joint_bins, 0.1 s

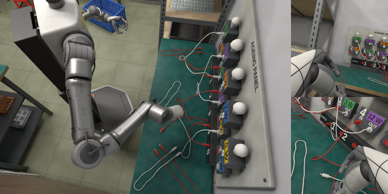R joints -33 73 2 127 43 -39 46, 408 -496 912, 1 18 -98, 100 -9 0, 11, tips 17 31 122, 18 70 123, 7 47 80, -11 43 71. L joints -31 21 4 140 83 -48 -7, 360 186 940, 17 -84 -52, -90 8 -43, 11, tips 17 -32 122, 18 -70 124, 7 -47 80, -11 -44 71. Torso joints 797. Base. Camera 142 -787 1868, 15 42 -90, 92 -38 -2

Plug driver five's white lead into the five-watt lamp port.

129 128 127 127 130 130 127 27 128 128 128 128 128 128 128 128 128 128 128 128 128 128 128 128 128 128 128 27 128 128 128 128 128 128 128 128 128 128 128 128 128 128 128 128
